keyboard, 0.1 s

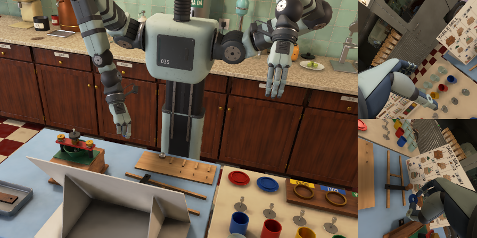R -152 605 901, 1 100 0, 42 0 -91, 10, tips 14 23 91, 15 54 92, 5 38 53, -8 35 47. L 261 331 762, 0 100 0, 25 0 97, 81, tips 13 10 103, 18 -89 104, 3 -89 105, -11 -90 102. Base. Camera 776, 3 51 86, 100 -6 0

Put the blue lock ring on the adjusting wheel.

R> a21 r10 s2 e7 x10
